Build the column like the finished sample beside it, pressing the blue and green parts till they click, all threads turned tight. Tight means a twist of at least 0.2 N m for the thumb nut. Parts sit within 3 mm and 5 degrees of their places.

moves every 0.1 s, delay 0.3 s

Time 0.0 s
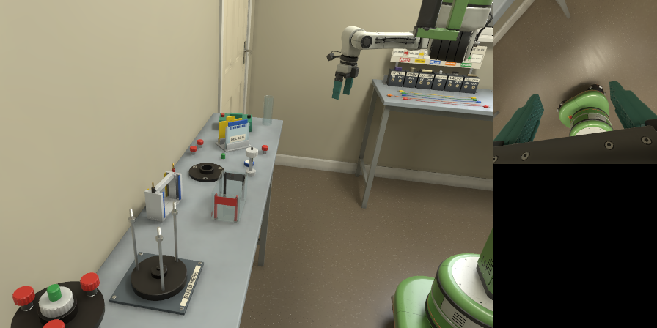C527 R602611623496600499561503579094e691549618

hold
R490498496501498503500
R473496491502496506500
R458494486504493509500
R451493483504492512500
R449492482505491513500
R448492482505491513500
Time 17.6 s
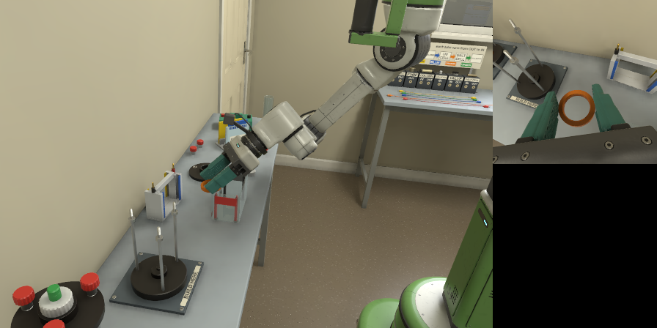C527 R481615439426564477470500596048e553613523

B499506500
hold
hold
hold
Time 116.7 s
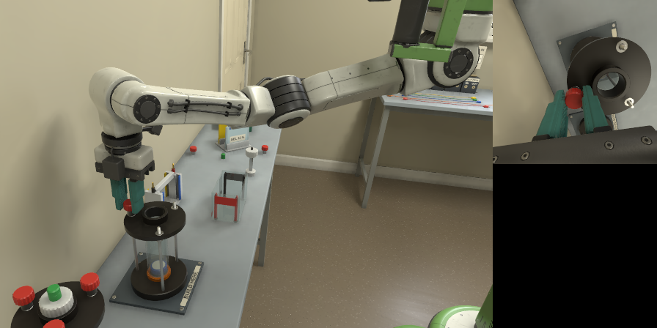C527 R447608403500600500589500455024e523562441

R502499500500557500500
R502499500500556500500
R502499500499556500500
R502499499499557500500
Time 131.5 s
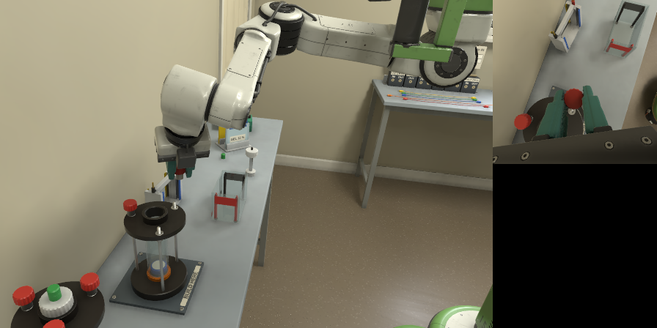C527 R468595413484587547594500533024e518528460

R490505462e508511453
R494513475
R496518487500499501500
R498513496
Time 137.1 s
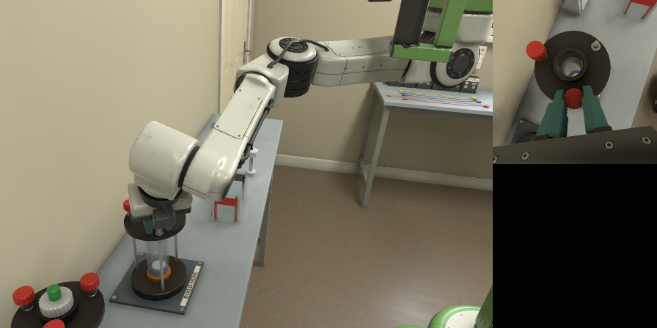C527 R464608390483587547594500535024e522541433

hold
R500499500
R500499500499497498500
R501498500496491494500
R501498500492484489500
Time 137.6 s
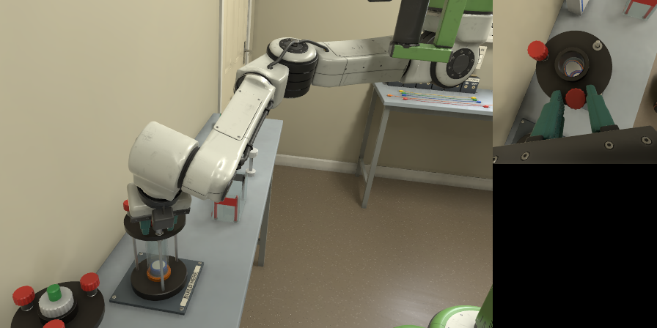C527 R463608390482586547594501535033e522541432

R501498500488479486500
R501498500485472484500
R500498500485461483500
R500499499484451484500e496497533
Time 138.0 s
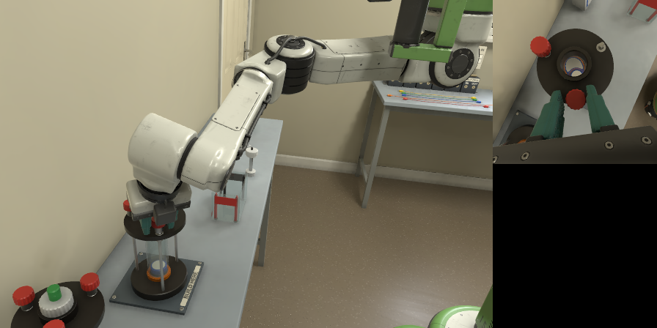C527 R464607390485591538586493550033e520540440

R500500499483447487500
R500499500486447490500
R501500500493447494500
R500499499498447499500e500501504
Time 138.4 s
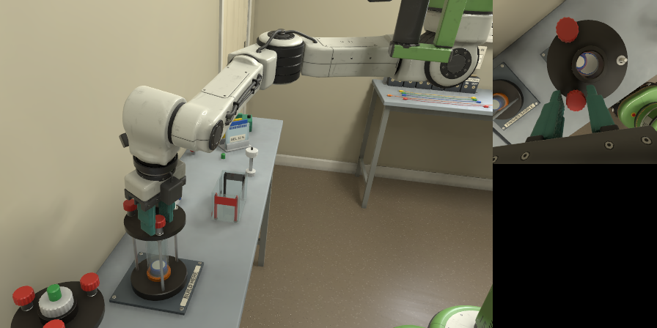C527 R464607390495599511540492591033e518539454

R500499500500447500500
R500500501501452500488e501498501
R500501500501462500500
R500499500500480500500
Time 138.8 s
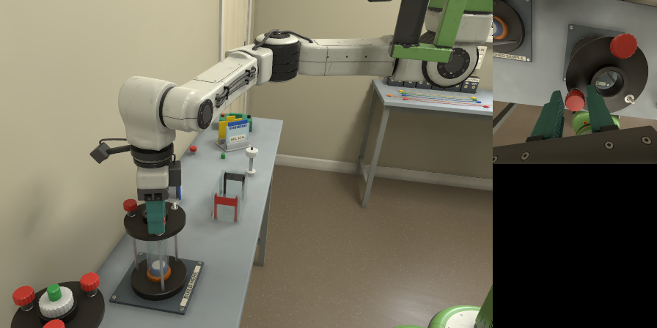C527 R464607390499600500474500597033e518541457

R500499500500504500500
R499499502500528501500e499498500
R499499502500546500500
R499499501499556500496e500497501
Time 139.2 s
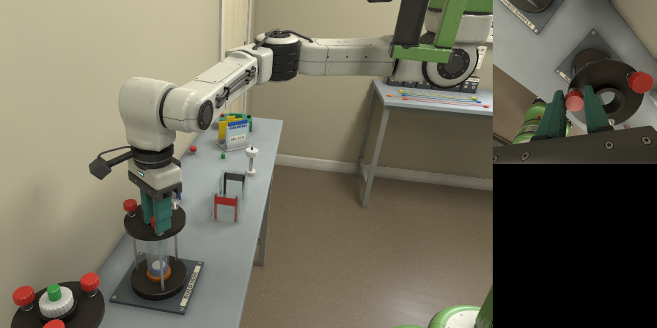C527 R464607390500600500429500571025e518541457

R499499501500560501500
R499499501500561501500
R499499501499561500500e500500501
R499499501499561500500
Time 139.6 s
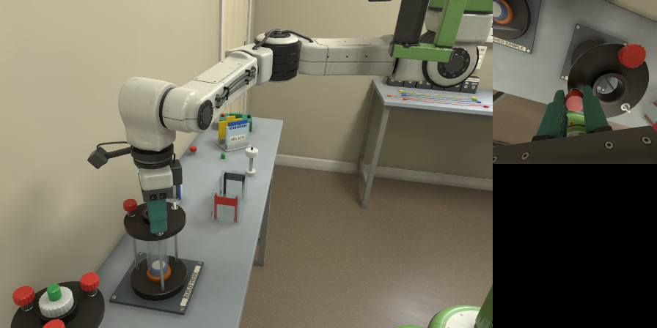C527 R464607390500600500487500599025e518540457

R499499501499561501500e499498501
R499499500500561501500
R499499500499561501500
R499499500499561501500e499499500
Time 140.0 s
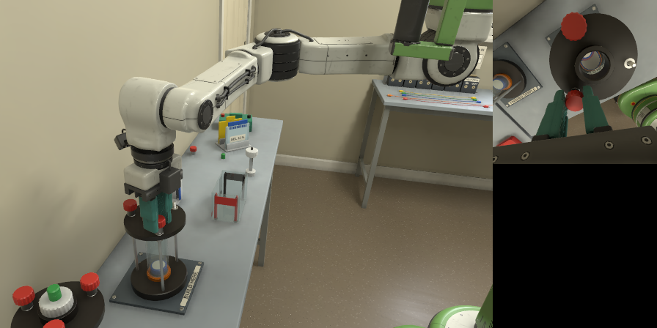C527 R464607390500600500558500581025e518541457

R498499500499561501500
R498499500499561501500e500498501
R498499500499560501500
R497499500499560501500e500499500
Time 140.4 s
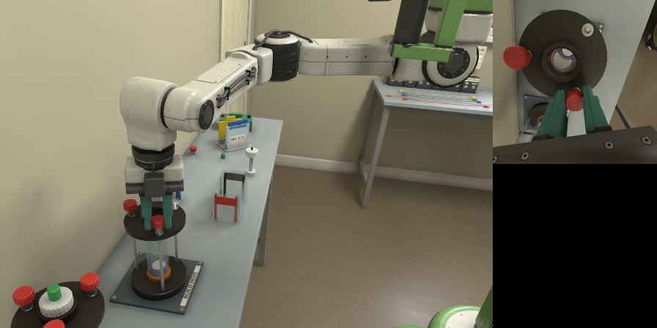C527 R464607390500600500600500498025e518541457

R497499500499561501500
R497499500499561501500e499499499
R497499500499561501500
R497499500499561501500e500498501
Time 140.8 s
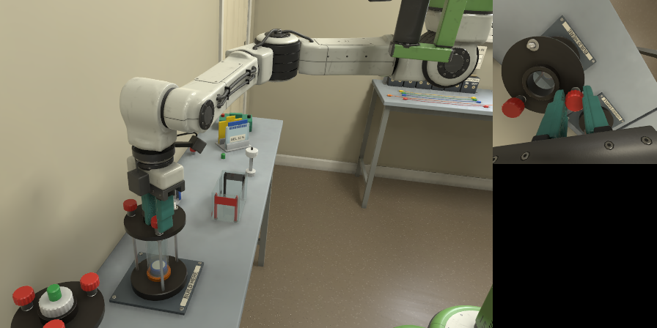C527 R464607390500600500572500431025e518541457

R497499501499561501500
R497499501499561501500
R497499501500561501500e500500500
R497499501500561501500
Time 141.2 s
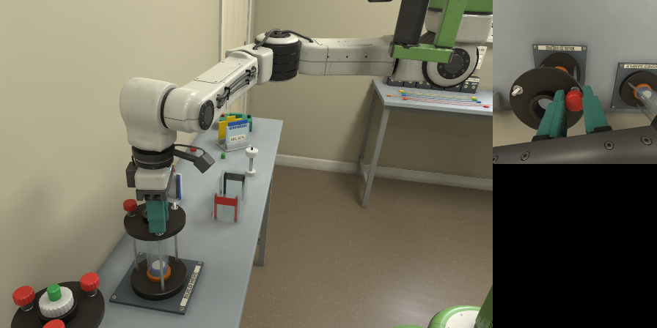C527 R465607390500600500484500401025e518541457

R497499502500561501500e501498502
R497499502500556501510
R497499502500544501507
R498499502500525501500
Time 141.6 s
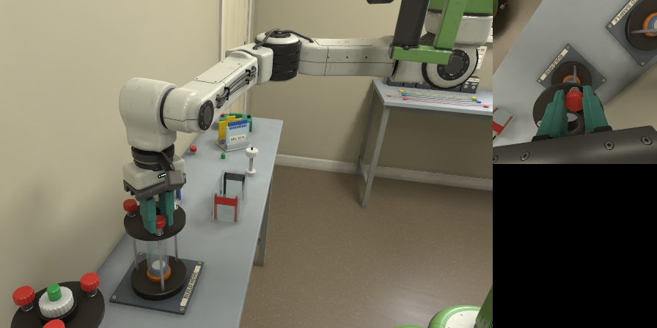C527 R464607389500600500415500448025e518541457

R498499502500499501500e500496502
R498499502500475501500
R498499502501457501500
R498499502501447501500e501500502
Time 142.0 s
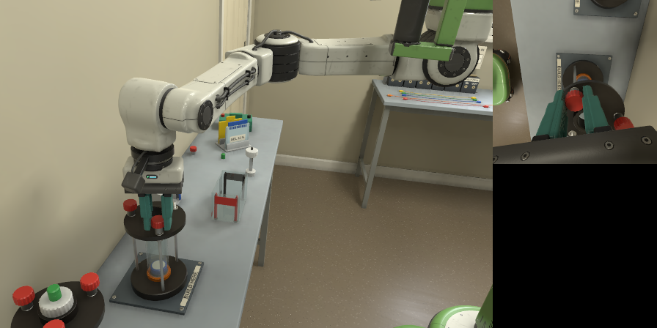C527 R464607389500600500400500495025e518541457

R498499502500444501500
R500500500500443501500e499500501
R500500500501443500500
R500499500501443500500e500499499
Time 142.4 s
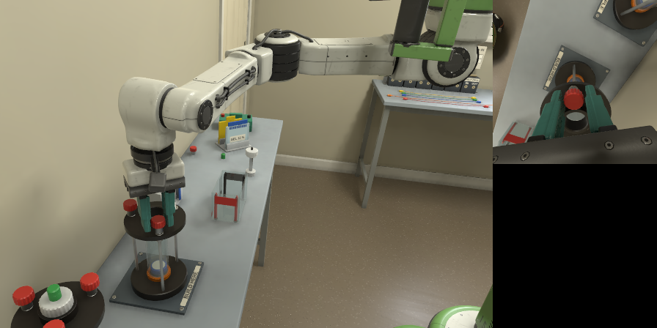C527 R464607390500600500423500437032e518541457

R500499500500443500500
R501500500500443500500e500499501
R501500500501443500500
R500499500501443500500e500499498
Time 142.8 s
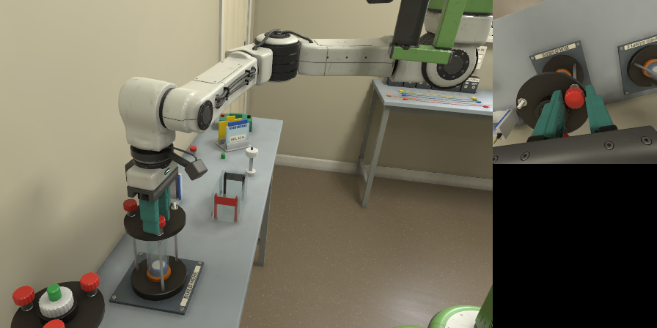C527 R464607390499600500494500400032e518541457

R500500500501442500500
R500499500500443500500e500499500
R501500500500443500500
R500500500501443501500e499498499
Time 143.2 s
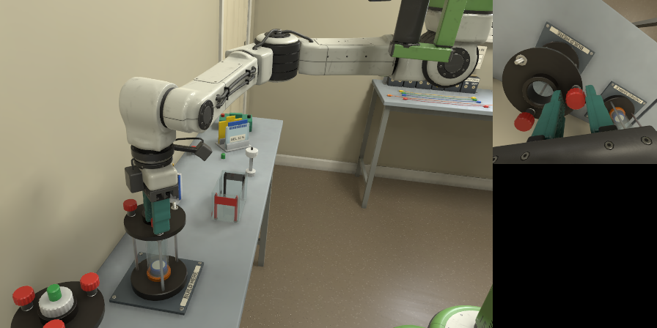C527 R464607390500600500570500428032e518541457

R500500500501443501500
R500499500501443500500
R500499501501443500500e500500500
R500500500500443500500
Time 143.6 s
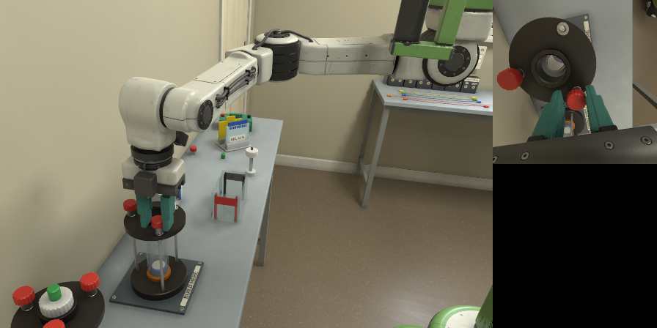C527 R464608390499600500600501503032e518541457

R500499500500443500500e500499501
R501500500501443500500
R500499500501442500500e500499499
R500499500501442500500
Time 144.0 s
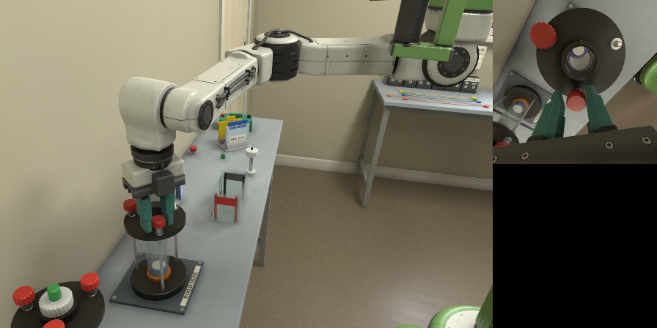C527 R464607390499600500566501575032e518541457

R500500500500443500500e500498500
R501499500500448500490
R500500500500459500500
R500501500500473500500
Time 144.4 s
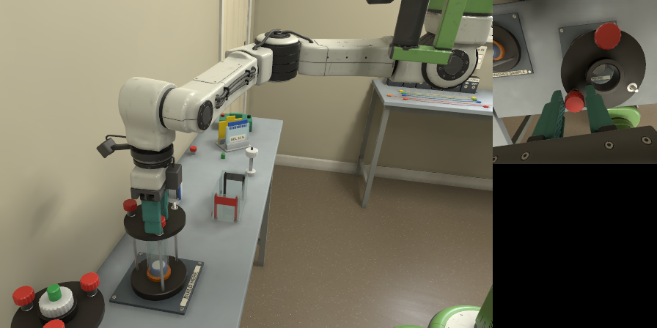C527 R463607390499600500498500600032e518541457

R500499500500487500500
hold
hold
hold
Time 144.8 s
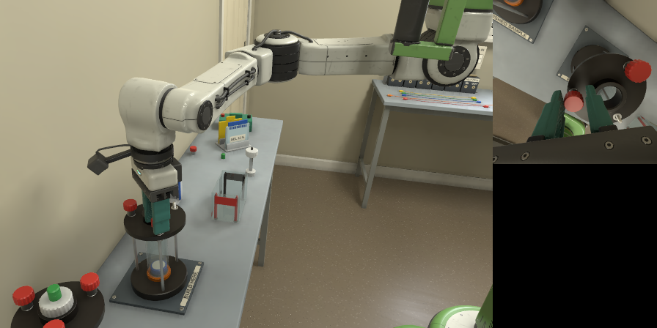C527 R464607390499600499440500580029e518541457

R500500502501501500496
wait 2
R500499502501512500500e500497500
R500499502501526500500
R500499502500541500500e500499501
R500499502500551500500
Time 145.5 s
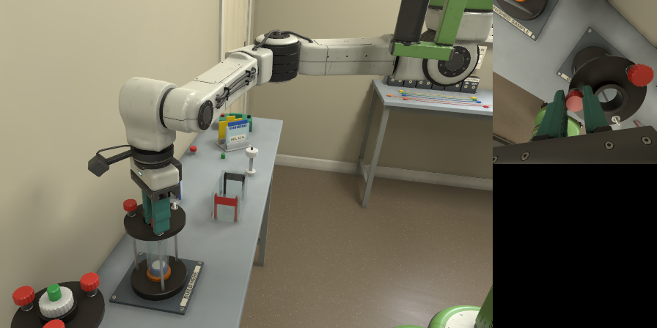C527 R464607389500600499440500580025e518541457

R500499501500557500500e501498501
R500499501500558500500
R500499501500558500500e501498501
R500499500500557500500
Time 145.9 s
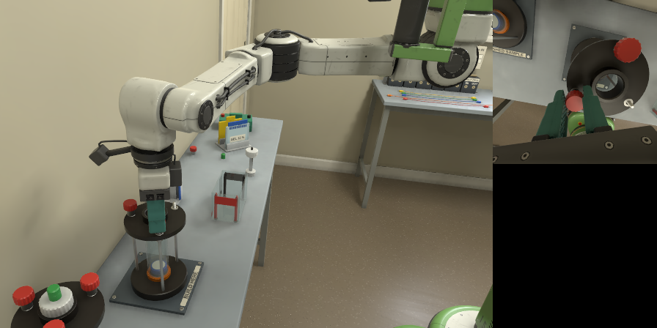C527 R464607390499600500487500599025e518541457

R500499500499557500500e500499501
R500499500499557501500
R500499500499558501500e499498501
R499499499499558501500
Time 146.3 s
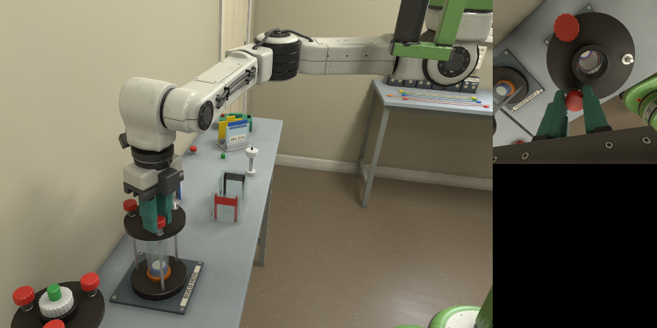C527 R464607390500600501572500569025e518541457

R499499499499557501500
R499499499499557501500e500500501
R498499499499557501500
R498499499499557501500e500496500
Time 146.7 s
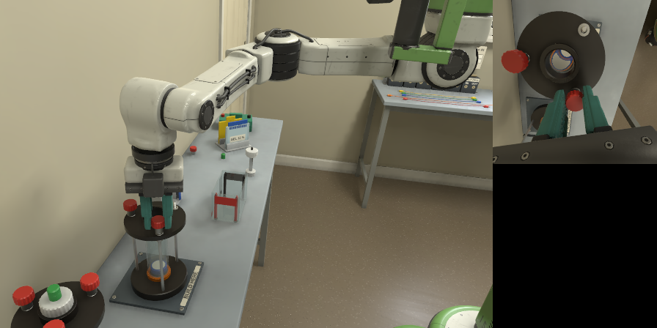C527 R464607390500600501600500493025e518541457

R497499499499557501500
R497499500499558501500
R497499500499558502500e499501501
R497499500500557502500
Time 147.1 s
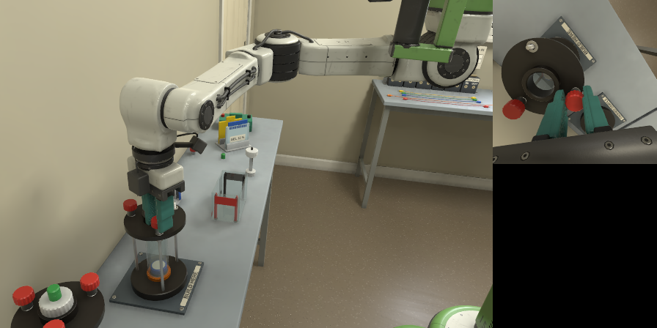C527 R465607390500600500563500422025e518541457

R497499500499557501500e499498499
R497499501499558501500
R497499501500558501500e501498501
R497499501500557501500
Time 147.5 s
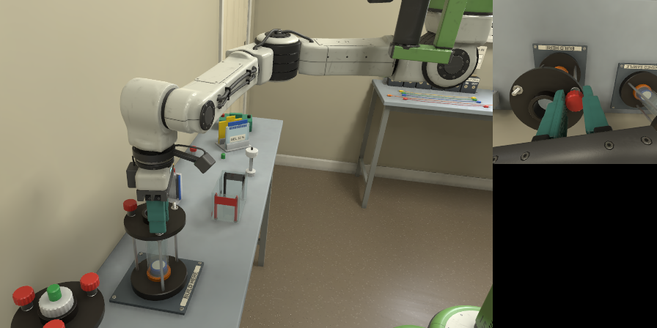C527 R465608390500600500485500401025e518541457

R497499502500557501500e500499501
R497499502500556501510
R498499502500546501507
R498499502500532501500e501497503
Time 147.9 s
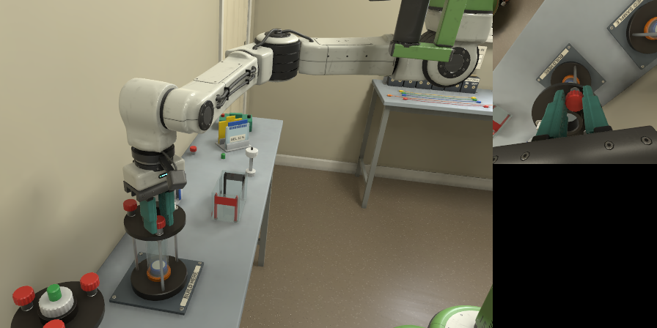C527 R464608389501600500417500444025e518541457

R499499501500507501500
R500499500500482501500
R501501500501462500500
R500499500501450500500e500500499
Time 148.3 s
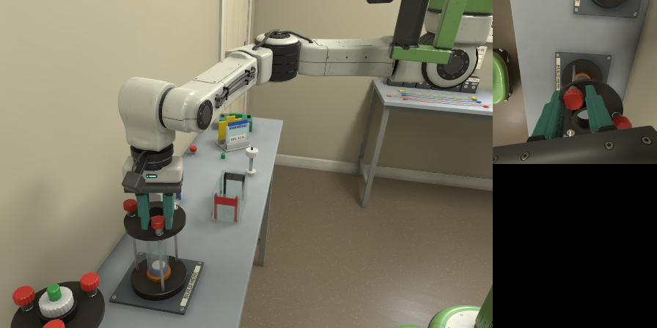C527 R464607390500600500400500498034e518540457

R501499499500444500500
R500499500500443500500e500499501
R500499501501443500500
R500500500501443500500e501498500
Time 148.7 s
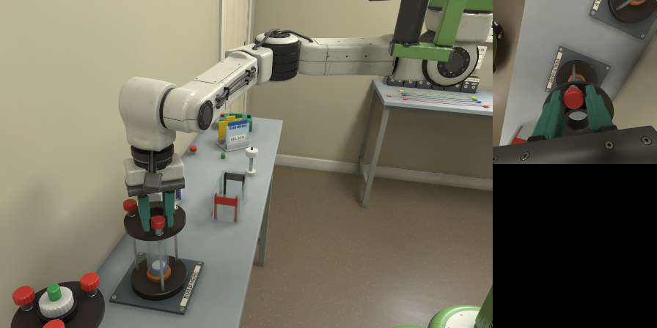C527 R464607390499600500417499444032e518541457

R501500500501442500500
R500499500500443500500
R501501500501443500500e499500499
R500500500501443500500
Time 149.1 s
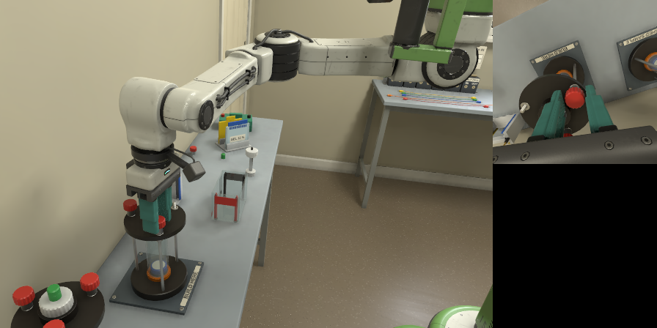C527 R464607390499600500486500401032e518540457

R500499499501443500500e501498500
R500498500500443500500
R500500500501443500500
R501501501501443500500e499499499
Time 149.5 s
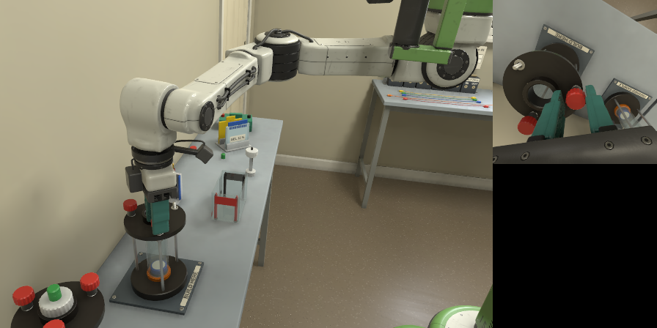C527 R464607390499600500563501423032e518541457

R500499500501443500500
R500499500500443500500
R501500500501442499500e501500500
R500500500501442500500
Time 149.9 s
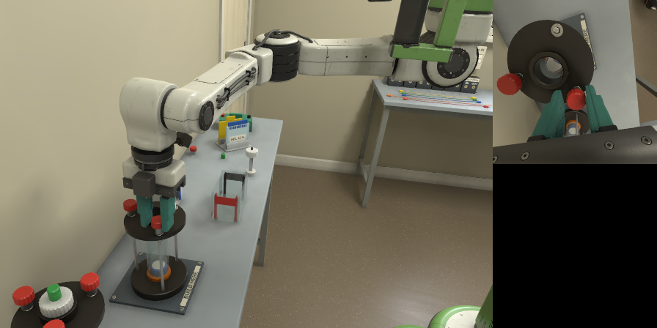C527 R464607390499600500600501494032e518540457

R500499500500443500500
R500500500500443500500e500498501
R500499500501443500500
R500499500501443500500
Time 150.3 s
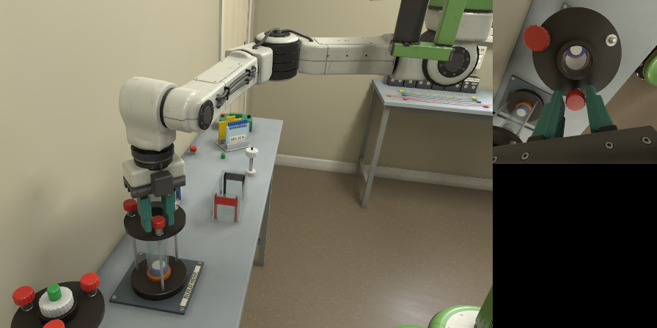C527 R464607390499600500571500570032e518541457

R501500500500443500500e500500502
R500500500500445500490
R500499500500454500500
R500499500500467500500
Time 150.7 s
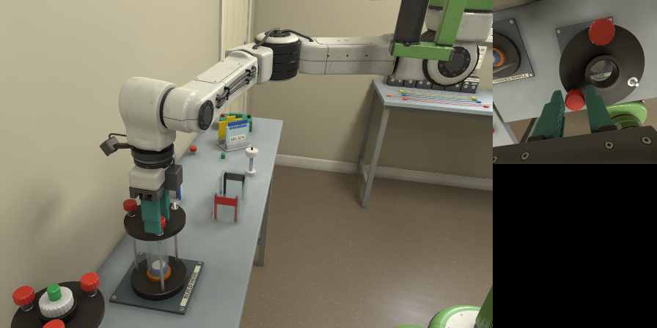C527 R464607390500600500497500600032e518541457

R500500500500482500500
hold
R500500501
R500500502501500500496
